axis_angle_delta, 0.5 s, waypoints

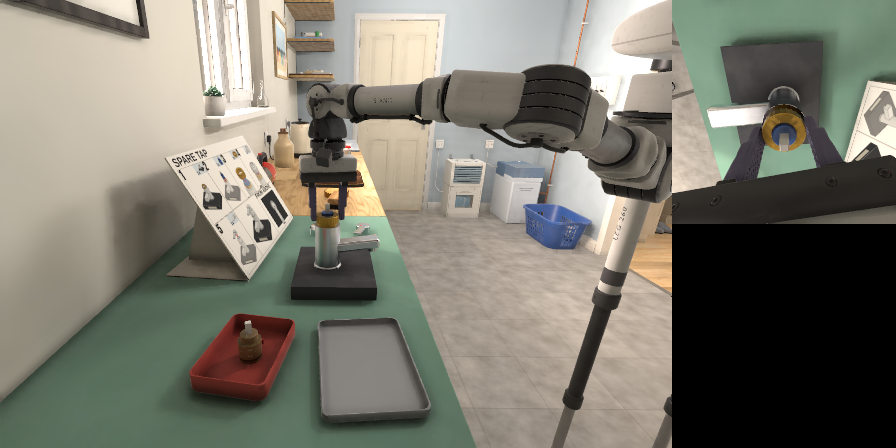R 839 6 148, 1 0 -100, 97 25 0, 48. Camera 766 718 383, 7 -94 -34, -100 -8 1

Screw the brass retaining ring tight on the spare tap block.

position: 0.1 0.1 0.0; rotation: 0.02 -0.01 -1.00 39.0; gripper: 3.8
